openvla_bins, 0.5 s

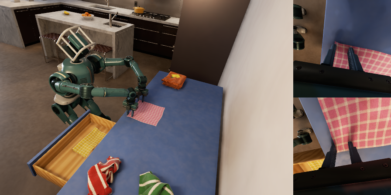R -131 134 1370, -10 81 58, 92 29 -25, 31. L -53 24 1539, -10 81 58, 93 29 -25, 31. Base. Camera 1761, 10 -81 -57

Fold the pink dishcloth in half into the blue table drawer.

128 128 128 128 129 127 61 128 128 128 129 129 127 60 128 128 128
